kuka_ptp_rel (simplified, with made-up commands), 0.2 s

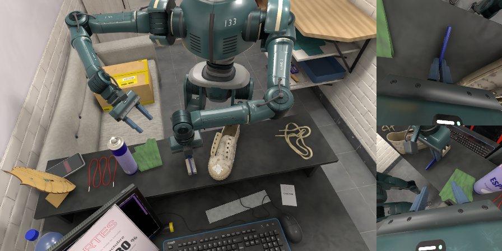R joints 113 73 -124 116 -56 45 -52, 420 -206 122, 16 66 -74, 97 -23 0, 56. L joints 74 6 -85 77 -106 90 -83, 463 -37 13, -1 0 -100, -43 90 1, 5. Torso joints 487. Base. Camera 892 139 785, -58 -21 -79, -23 97 -9

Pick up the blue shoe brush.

R: PTP_REL {A1 0.02, A2 0.04, A3 -0.01, A4 0.06, A5 -0.04, A6 -0.01, A7 0.03}
L: PTP_REL {A1 0.95, A2 0.15, A3 0.81, A4 0.74, A5 0.74, A6 1.20, A7 2.36}
L: GRIP(0.0)
